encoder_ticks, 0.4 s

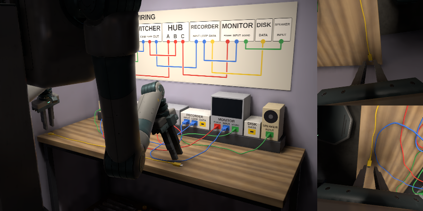R joints 6 -7 -31 108 -23 -111 100, 473 -67 50, 23 -23 -94, 96 23 18, 28. L joints -16 25 39 110 18 -94 74, 316 668 52, 14 30 -95, -97 -17 -19, 28. Torso joints 923. Base. Camera -337 -777 515, 69 68 -24, 70 -72 -3
2115,1965,1694,3280,1782,786,3187,28,1866,2328,2489,3294,2258,978,2894,28,923,0,0,2048

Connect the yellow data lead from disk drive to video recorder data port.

2120,1961,1697,3269,1783,778,3195,28,1879,2334,2474,3278,2239,956,2907,28,924,0,0,2048
